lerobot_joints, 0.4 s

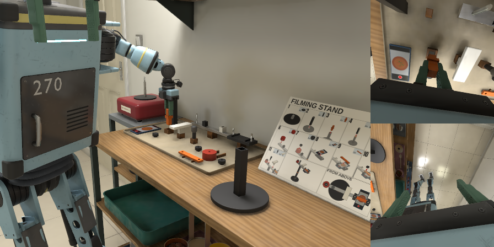R joints 122 44 -74 104 -64 115 -111, 373 -217 494, 0 0 -100, 0 -100 0, 110. L joints 93 132 -112 101 89 -62 34, 26 690 113, 0 1 -100, 91 -41 0, 19. Torso joints 509. Base. Camera 838 -638 498, -46 85 -27, 88 48 0
{"right_j1.pos": 122.4, "right_j2.pos": 43.6, "right_j3.pos": -73.9, "right_j4.pos": 104.2, "right_j5.pos": -64.2, "right_j6.pos": 115.3, "right_j7.pos": -111.2, "right_grip.pos": 100, "left_j1.pos": 93.4, "left_j2.pos": 132.1, "left_j3.pos": -112.2, "left_j4.pos": 100.6, "left_j5.pos": 88.8, "left_j6.pos": -62.2, "left_j7.pos": 34.0, "left_grip.pos": 17, "t1.pos": 508.7, "forward.pos": 0.0, "left.pos": 0.0, "turn_left.pos": 0.0}

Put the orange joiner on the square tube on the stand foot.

{"right_j1.pos": 122.0, "right_j2.pos": 43.6, "right_j3.pos": -74.1, "right_j4.pos": 104.2, "right_j5.pos": -64.4, "right_j6.pos": 115.1, "right_j7.pos": -111.3, "right_grip.pos": 100, "left_j1.pos": 91.0, "left_j2.pos": 130.1, "left_j3.pos": -102.8, "left_j4.pos": 108.8, "left_j5.pos": 88.7, "left_j6.pos": -69.6, "left_j7.pos": 29.0, "left_grip.pos": 0, "t1.pos": 510.0, "forward.pos": 0.0, "left.pos": -0.1, "turn_left.pos": 0.0}
